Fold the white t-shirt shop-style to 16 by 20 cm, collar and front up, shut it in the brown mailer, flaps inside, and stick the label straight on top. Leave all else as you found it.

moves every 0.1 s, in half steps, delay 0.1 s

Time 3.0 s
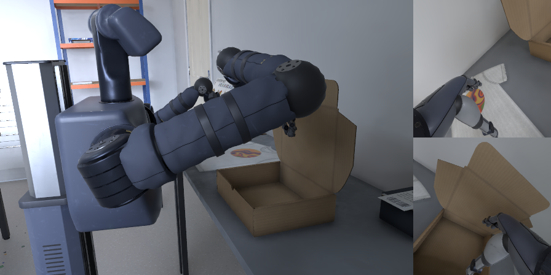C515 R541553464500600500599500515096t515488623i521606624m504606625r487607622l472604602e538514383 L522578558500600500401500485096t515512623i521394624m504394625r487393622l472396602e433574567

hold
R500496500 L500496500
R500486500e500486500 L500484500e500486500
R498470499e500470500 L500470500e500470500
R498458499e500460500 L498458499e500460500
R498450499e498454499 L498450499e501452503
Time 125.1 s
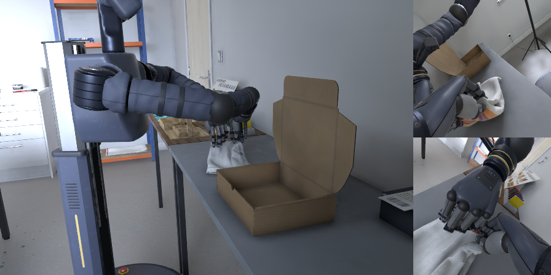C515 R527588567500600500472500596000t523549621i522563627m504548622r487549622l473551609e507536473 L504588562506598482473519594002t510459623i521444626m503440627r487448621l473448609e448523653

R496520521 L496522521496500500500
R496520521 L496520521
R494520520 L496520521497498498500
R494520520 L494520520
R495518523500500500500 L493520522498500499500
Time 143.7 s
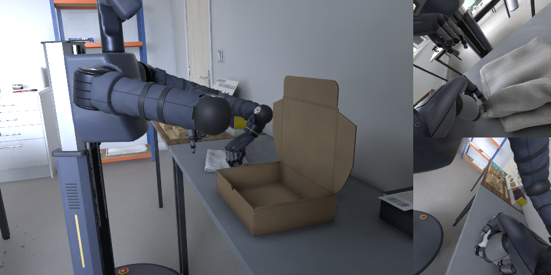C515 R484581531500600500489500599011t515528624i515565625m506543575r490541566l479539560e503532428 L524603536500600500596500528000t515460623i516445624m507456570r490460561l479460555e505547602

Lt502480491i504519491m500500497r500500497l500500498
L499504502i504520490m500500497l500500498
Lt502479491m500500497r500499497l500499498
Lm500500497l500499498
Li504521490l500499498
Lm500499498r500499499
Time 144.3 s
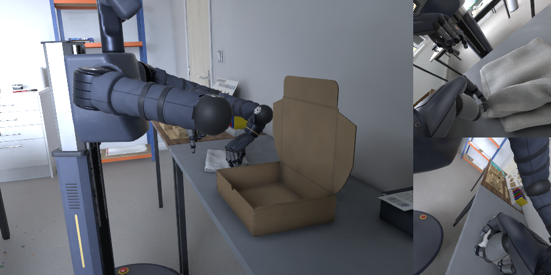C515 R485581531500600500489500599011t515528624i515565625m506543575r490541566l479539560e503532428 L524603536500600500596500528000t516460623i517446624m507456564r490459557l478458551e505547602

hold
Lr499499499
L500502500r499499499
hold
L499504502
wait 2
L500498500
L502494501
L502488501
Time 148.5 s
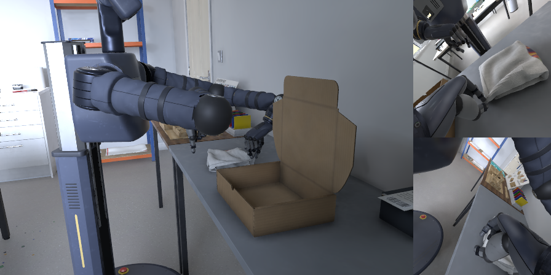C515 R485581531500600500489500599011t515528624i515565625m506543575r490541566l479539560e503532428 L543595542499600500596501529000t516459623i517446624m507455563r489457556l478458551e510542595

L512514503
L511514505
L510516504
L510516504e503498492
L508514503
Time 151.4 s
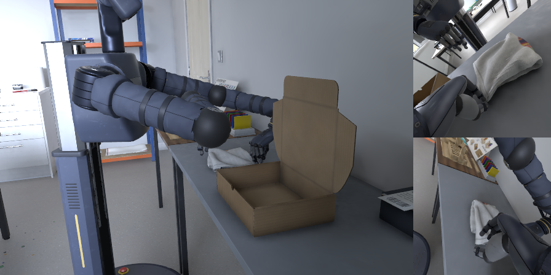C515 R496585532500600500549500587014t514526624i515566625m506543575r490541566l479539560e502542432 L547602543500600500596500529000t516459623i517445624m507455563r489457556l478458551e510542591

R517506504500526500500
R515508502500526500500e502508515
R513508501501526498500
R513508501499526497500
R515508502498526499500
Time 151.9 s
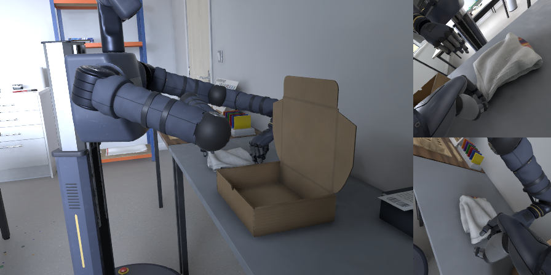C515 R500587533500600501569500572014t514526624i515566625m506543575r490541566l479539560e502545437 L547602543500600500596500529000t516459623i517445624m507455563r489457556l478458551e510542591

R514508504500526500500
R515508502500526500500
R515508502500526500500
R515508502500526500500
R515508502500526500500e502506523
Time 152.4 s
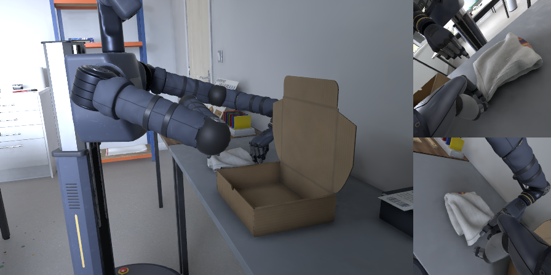C515 R504589534500600501585500552014t514526624i515566625m506543575r490541566l479539560e502549442 L547602543500600500596500529000t516459623i517445624m507455563r489457556l478458551e510542591

R515508502498526499500
R515508502498526499500
R512508503500526500500
R509516501500518500500
R504522500500508500500
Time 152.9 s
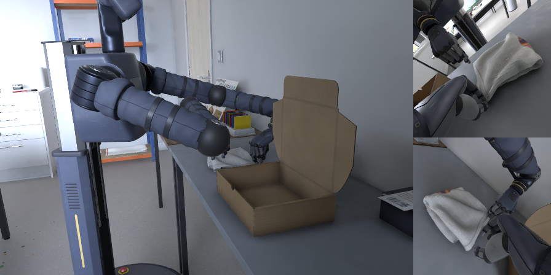C515 R508592535500600501595500530014t514526624i515566625m506543575r490541566l479539560e502552448 L547602543500600500596500529000t516459623i517445624m507455563r489457556l478458551e510542591

R502516501
R500506500
hold
hold
R496502500
R493506500
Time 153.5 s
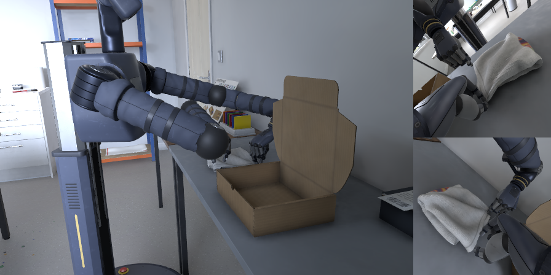C515 R509595535500600500596500528014t514526624i515566625m506543575r490541566l479539560e501553448 L547602543500600500596500529000t516459623i517445624m507455563r489457556l478458551e510542591

R488508500
R486510500498500499500
R486510500
R486512500
R490514501
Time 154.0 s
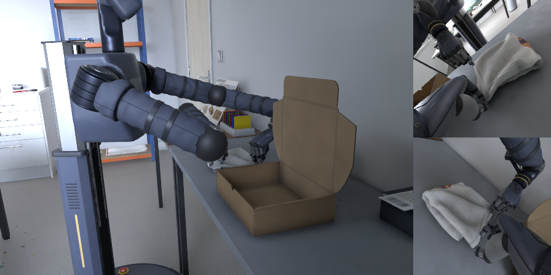C515 R505597535500600500596500528014t514526624i515566625m506543575r490541566l479539560e500556449 L547602543500600500596500529000t516459623i517445624m507455563r489457556l478458551e510542591

R496518500
R500516500
R502510501e501498498
R500506500
hold
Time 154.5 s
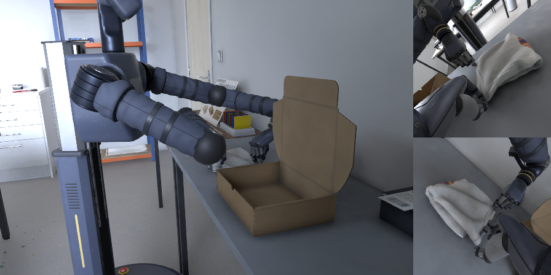C515 R505601535500600500596500528014t514526624i515566625m506543575r490541566l479539560e500557449 L547602543500600500596500529000t516459623i517445624m507455563r489457556l478458551e510542591

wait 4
R500502500
hold
hold
R500502500
hold
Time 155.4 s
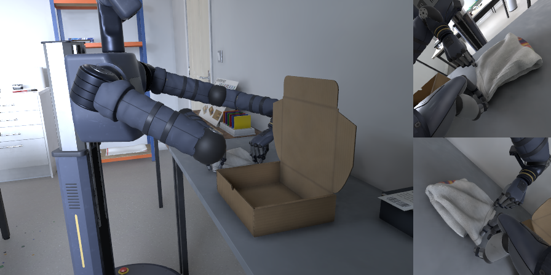C515 R504601535500600500596500528014t514526624i515566625m506543575r490541566l479539560e499557449 L547602543500600500596500529000t516459623i517445624m507455563r489457556l478458551e510542591

hold
Rt501503500i500498500m500500499
R500502500t501509498i501492498m500500498r500500498l500500498
Rt501503499i500498499m500500499r500499500l501500500
Rt501510498i501491498m500500499r500500498l500500499
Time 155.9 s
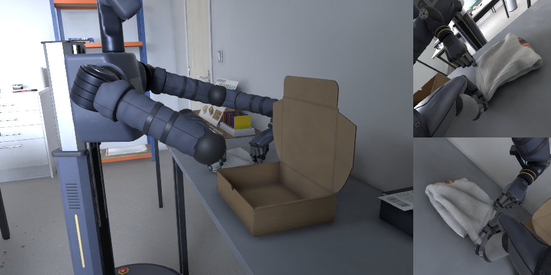C515 R505602535500600500596500528005t515532623i516562624m506543573r490540565l479539559e499557449 L547602543500600500596500529000t516459623i517445624m507455563r489457556l478458551e510542591

Rt500498501i500502501m500500501r500500501l500500501
Rt501507498i501493498m500500499r500500499l500500499
Rt501516494i502484494m500500497r500500497l501501498
R500502500t502520492i503480492
Rt501514495i502487495m500500497r500500497l501501497
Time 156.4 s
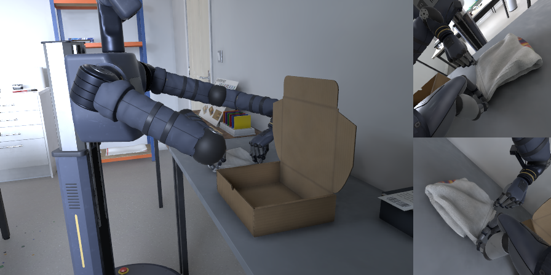C515 R505602535500600500596500528000t516540621i517554622m506544571r490540563l479540557e499557449 L547602543500600500596500529000t516459623i517445624m507455563r489457556l478458551e510542591

Rt501512496i502490496m500500497r500500497
Rt500508498i501493498m500500497l500500498
R498502499t500504499i501496499m500500497r500500497l500500498
Rt500501500i500498500m500500497l500500498
Rt500500501i500500501m500500497r500501498l500501498
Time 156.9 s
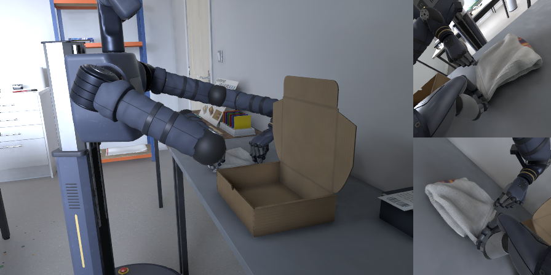C515 R504602535500600500596500528000t516540622i517554623m506544566r490540559l479540553e499557449 L547602543500600500596500529000t516459623i517445624m507455563r489457556l478458551e510542591

R500500500t500499501i500501501m500501499
Rm500500501r499501501l500500501
Rt499499500i499501500m500500502
Rt499497501i499503501m500501503r500500503l500500503
Rt499495501i499505501m500500504r500500504l500499503
Rt500495501i499505501
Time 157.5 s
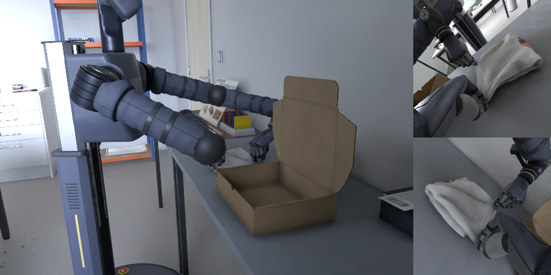C515 R504602535500600500596500528000t515536624i516557625m507545568r490541561l478540555e499557449 L547602543500600500596500529000t516459623i517445624m507455563r489457556l478458551e510542591

Rm500500502r500500502l500500502
Ri499503500m500500502r500500502l500500502
Rt500501500i500501501m500500502r500500502
Rm500500502r500500502l501500501
Rt500503500i500499500m500499503r500499502l501499502
Rt501511497i502490497m500499501r500499500l501500500
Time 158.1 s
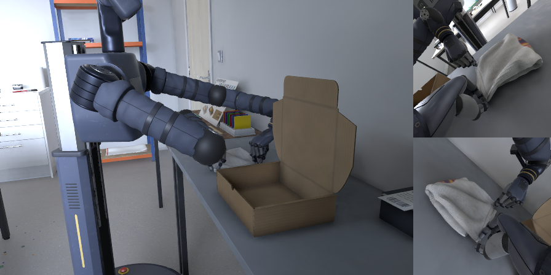C515 R504602535500600500596500528003t515534624i516560626m507544572r490541565l478540558e499557449 L547602543500600500596500529000t516459623i517445624m507455563r489457556l478458551e510542591

Rt500503499i500496499m500500501r500499501l500500501
Rt501509497i502490497m500500499r500500499l500500499
Rt502515494i503484493m500500497r500500497l500500497
Rt502519491i504480490
Rt502518492m500500497r500500497
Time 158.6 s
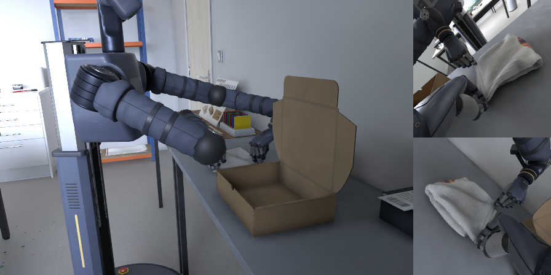C515 R504602535500600500596500528000t516543622i518552624m507543571r490540563l478539557e499557449 L547602543500600500596500529000t516459623i517445624m507455563r489457556l478458551e510542591

Rm500500497r500500497l501501498
Ri504481491m500500497l501501498
Rt503518492m500500497r500500497l501501498
Rm500500497l500500498
R500502500t503519492m500500497r500501497l500500498
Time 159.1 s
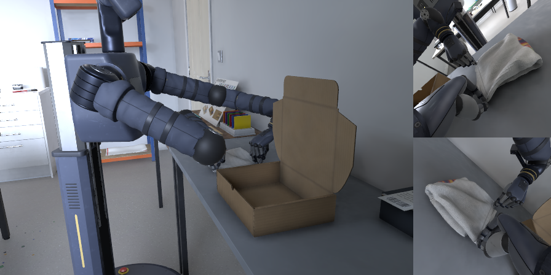C515 R504602535500600500596500528000t515543622i517551624m507544567r490540559l479541554e499557449 L547602543500600500596500529000t516459623i517445624m507455563r489457556l478458551e510542591

Ri504481490m500500497l500501498
R500500500i504480490m500501498
Rr500501499l500501499
Rm500501499
Rr499502499
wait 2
R499492502500498500500 L499492502
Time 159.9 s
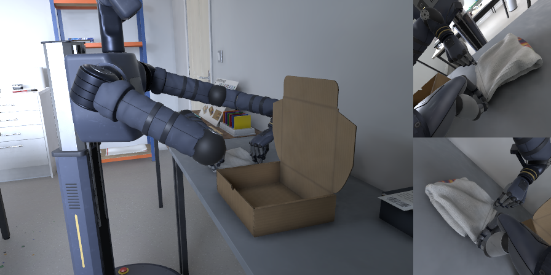C515 R505603535500600500596500528000t514543623i517551624m507545563r490543556l478542551e499557449 L547602543500600500596500529000t516459623i517445624m507455563r489457556l478458551e510542591

R498484506500494500500 L498486506
R499476509500490500500 L496480510
R498470511500486500500 L495474511
R498470511500486500500t501498502i500502502m499499511r500497510l501497509 L496474510500502500500
R498482506500492500500t501500502i500500502 L498484506
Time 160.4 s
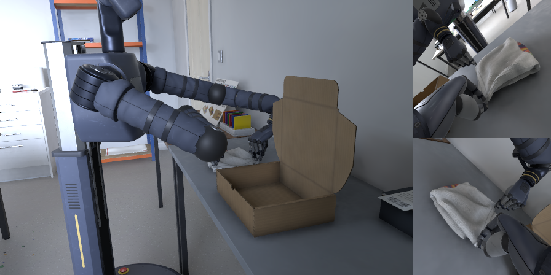C515 R504597537500600500593500536000t514543623i517552624m507545563r490542556l478542551e501554449 L547597545500600500596500529000t516459623i517445624m507455563r489457556l478458551e510540595

R499494502t501502501i500498500
Ri500496498
Rt501510496i501489496m500500498r500501498l500500498 L500500500
Rt501505498i501494498r500500498l501500498
Rt501503499i501496499 L498500499
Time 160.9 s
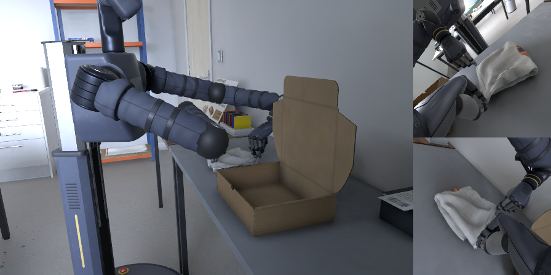C515 R504595537500600500592500538000t515542624i516552625m506544572r490540565l479539559e501553449 L546595546500600500596500528000t516459623i517445624m507455563r489457556l478458551e510540595

R500502500500502500500t500501499i500499499m500500501 L497502498
R498502499500506500500t500492500i499508500m500500502r500500502l500500501 L494504498
R498500499500508500500t500496500i499505500m500500502 L492506497
R500500500500508500500t501491500i499509500l500500501 L492506497
R500502500500508500500t500497500i499504500 L492506497
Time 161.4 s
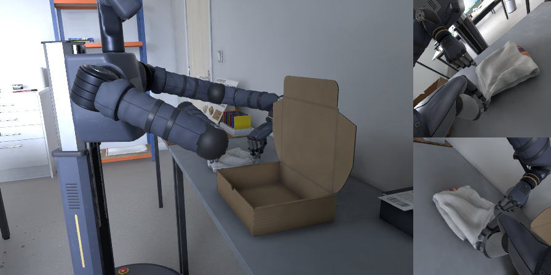C515 R504596537500600500594500534000t515536624i516557625m506544574r490540566l479539559e501554451 L545596545500600500596500528000t516459623i517445624m507455563r489457556l478458551e510541596

R498502499500506500500t500491500i499510500 L492506497
R498502499500506500500t500497500i499504500 L490506496
R500500500500506500500t500492500i499508500 L490506496
R500500500500504500500 L489510495
Ri500505500 L490512496
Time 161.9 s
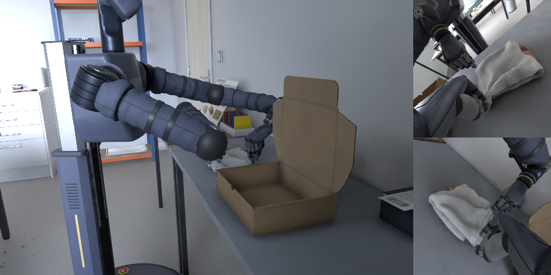C515 R504596537500600500596500528014t515527624i515567625m506544574r490540566l479539559e501555452 L543598544500600500596500528000t516459623i517445624m507455563r489457556l478458551e509543597

L493510496
L495506497
hold
hold
hold
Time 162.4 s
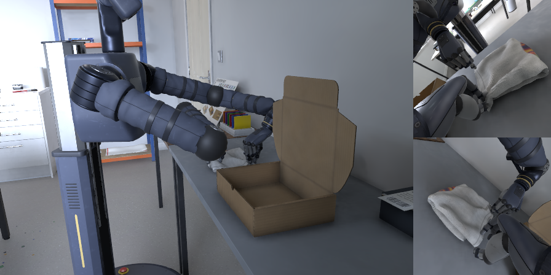C515 R504596537500600500596500528019t515524624i515571625m506544574r490540566l479539559e501556452 L541600544500600500596500528000t516459623i517445624m507455563r489457556l478458551e508544597

R499506502
R499512502
R500514500
R500514500
R500514500
R500514500i500499500
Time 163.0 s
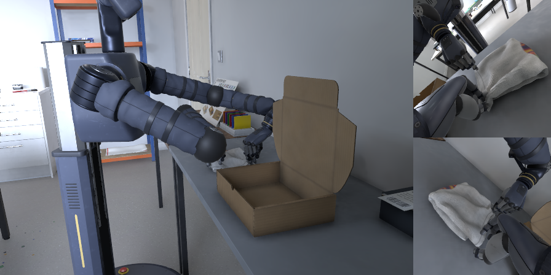C515 R504599537500600500596500528019t515524624i515571625m506544574r490540566l479539559e500557452 L541600544500600500596500528000t516459623i517445624m507455563r489457556l478458551e508543597

hold
hold
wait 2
R498502499
R498504499
R500506500
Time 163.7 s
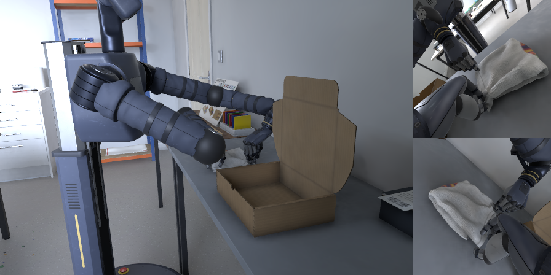C515 R504601537500600500596500528018t515524624i515570625m506544574r490540566l479539559e499558451 L541600544500600500596500528000t516459623i517445624m507455563r489457556l478458551e508543597

hold
R500504500
hold
R498504499
Rt501502500i500498500
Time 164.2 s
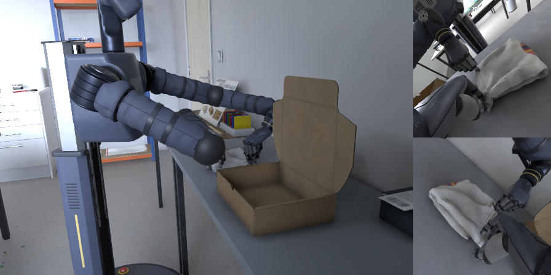C515 R504602537500600500596500528018t515524624i515570625m506544574r490540566l479539559e499558451 L541600544500600500596500528000t516459623i517445624m507455563r489457556l478458551e508543597

R500502500t501507499i501494499
R500504500t500501500i500498500
Rt500507499i500493499r500500499
Rt499500501i499500501r500500501
R500504500t501508498i501493498r500500499
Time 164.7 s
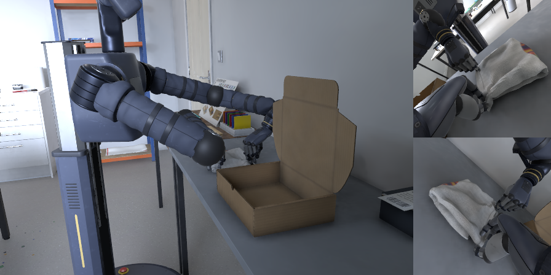C515 R504603537500600500596500528010t515529624i515565625m506544574r490540565l479539559e499559451 L541600544500600500596500528000t516459623i517445624m507455563r489457556l478458551e508543597

Rt502518494i503483494m500500497r500500497l500500498
Rt502517495l501500497
R500504500t500505499i500495499m500500497r500500497
R500504500t499499501i499501501m500500497r500500497l501501497
Rt499498501i499502502m500500497
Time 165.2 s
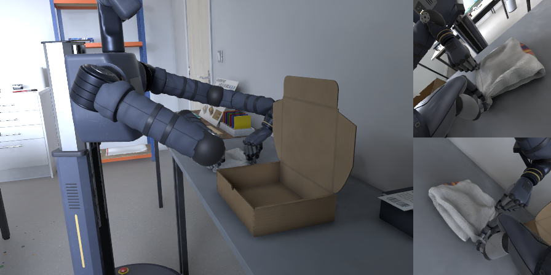C515 R504603537500600500596500528000t516539622i517556622m506544570r490540562l479539556e499559451 L541600544500600500596500528000t516459623i517445624m507455563r489457556l478458551e508543597

Rt499497501i499503502m500500497r500500497l500500498
Rl500500499
R501506498t500497501i499504501m501500500r500501500
Rt500495501i499507502m500500502r500501504l500500502
R499504497t500494501i499509502r500499504l500500505
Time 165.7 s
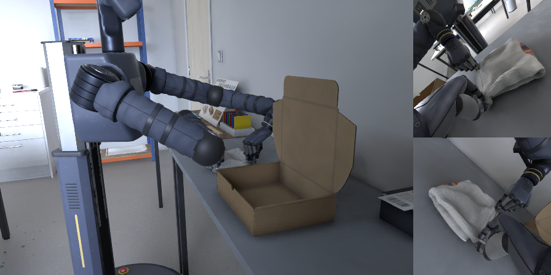C515 R504603538500600500596500528000t515535623i516556623m507544568r490540560l479539554e499559451 L541600544500600500596500528000t516459623i517445624m507455563r489457556l478458551e508543597

Rt500495501m500498505
Ri499509502r500500502l500500503
R503506499t500501500i499507502m500500504r500501503
Rt500501500i499505502r500500502
Rt500503500i499503502r500500501
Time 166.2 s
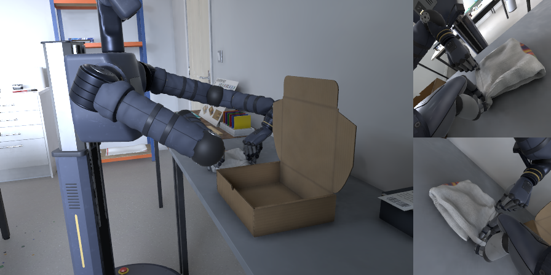C515 R504603537500600500596500528006t515530624i516560624m507543574r490540565l478539559e499559451 L541600544500600500596500528000t516459623i517445624m507455563r489457556l478458551e508543597

Rt500508498i500498499
R501504498t501520494i502486495m500500497r500501498l501500498
Rt503525490i504480491r500500497
R500504500t502521491i503481492m500500497r500500497l501500497
Rt502524489i502478489m500500497r500500497
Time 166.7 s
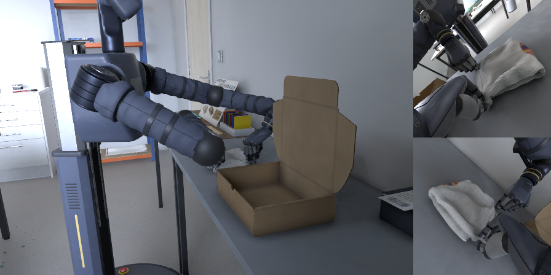C515 R504603537500600500596500528000t517540622i521555623m507543571r490540563l479539557e499559451 L541600544500600500596500528000t516459623i517445624m507455563r489457556l478458551e508543597

Rt501525487i498478488m500500497r500500497l501500498
Rt503527486i499476487m500500497r500500497l500500498
R501506498t505527486i503475486m500500497r500500497l500500498
Rm500500497l500500498
Rt506528486i505474486m500500497r500501498l500501498
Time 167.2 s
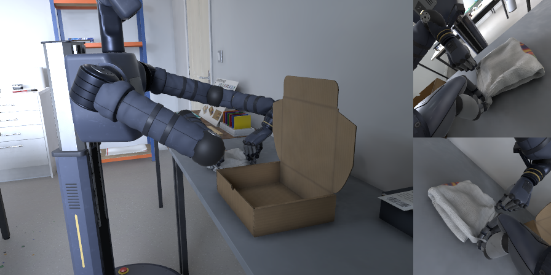C515 R504603538500600500596500528000t513541622i517554623m507544567r490540559l479539554e499559451 L541600544500600500596500528000t516459623i517445624m507455563r489457556l478458551e508543597

Rm500500497
Rm500501498l500501499
R499506497r499501499l500501499
Rm500501499
Rr500501499l500501499
Rr500502499
hold
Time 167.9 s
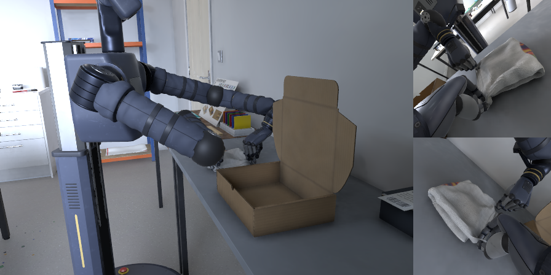C515 R504603538500600500596500528000t513541622i517554623m507545563r490543556l478542551e499559451 L541600544500600500596500528000t516459623i517445624m507455563r489457556l478458551e508543597

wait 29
R500498500500498500500 L499494502
R501488503500496500500 L500488504
R498478506500492500500 L501480506498500499500
R499470509499490502500t506529486 L500476507
R498468511499488502500 L499476509
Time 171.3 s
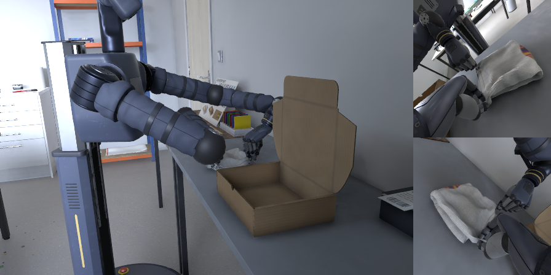C515 R504599539500600500594500533000t513541622i517554623m507545563r490543556l478542551e500557452 L541596545500600500596500528000t516459623i517445624m507455563r489457556l478458551e508542599

R498468511500488500500i505473486 L499476509
R498468511500488500500i506473485 L499476509
R499470513500486500500i506472485 L498476511
R499472516500482500500t506530485 L498474515e501472517
R498472518502480501500 L498474518e503464518
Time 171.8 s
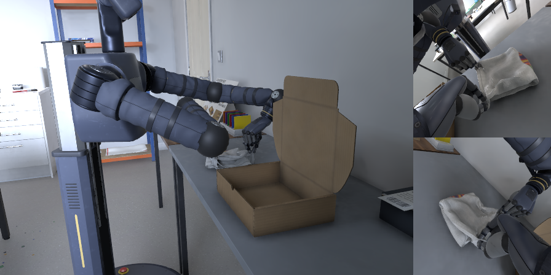C515 R503590542500600500589500546000t513541623i516554624m507545563r490543556l478542551e502552453 L541589548500600500596500528000t516459623i517445624m507455563r489457556l478458551e508538603

R497474519502480501500e510478504 L498476518
R497474519500478500500i506472484e510474506 L498476518
R499474521500478500500e509476508 L497476519
R499474521500478500500 L495476518e495478518
R497474519500478500500 L497474519e494470520
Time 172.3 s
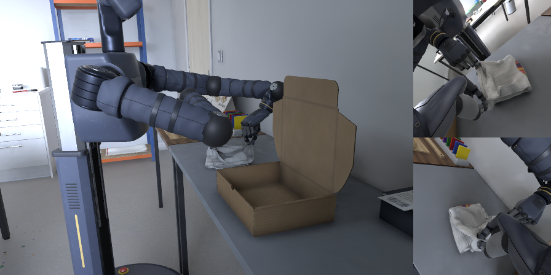C515 R503583548500600500577501563000t513541623i516554624m507545563r490543556l478542551e505546455 L540582553500600500596500528000t516459623i517445624m507455563r489457556l478458551e507532608

R496474521502480501500 L498474518e494476517
R496476521502480501500 L498476518e492484516
R497476519500478500500 L497478519e492486516
R498476522501478498500 L496478521e495478516
R496480526503478499500 L496480526e489474521
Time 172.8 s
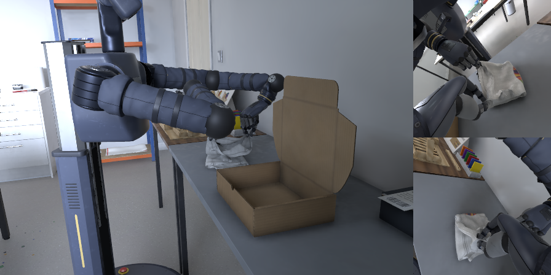C515 R502576554500600500563500578000t513541623i516554624m507545563r490543556l478542551e507541457 L540576559500600500596500528000t516459623i517445624m507455563r489457556l478458551e505526612

R494482527500480500500 L494482527e490482520
R494482527500480500500 L494484527e491486518
R494482527500478500500 L494484527
R496480526500478500500e506468516 L494482527e488482519
R496480526502480501500e509452513 L496480526e488474519
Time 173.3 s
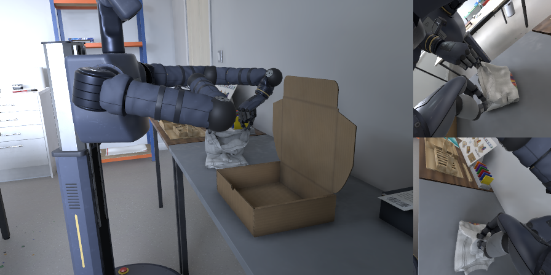C515 R501571562500600500546500589000t513541623i516554624m507545563r490543556l478542551e508536462 L538571567500600499596500528000t516459623i517445624m507455563r489457556l478458551e502521618

R494482527502480501500e508448514 L494482527e491480518
R494482527500478500500e506448516 L496482526
R496482526500478500500e504452517 L494484527
R494482527502480501500e502458520 L494484527e487482517
R494486527502480501500e500474522 L494486527e487476517
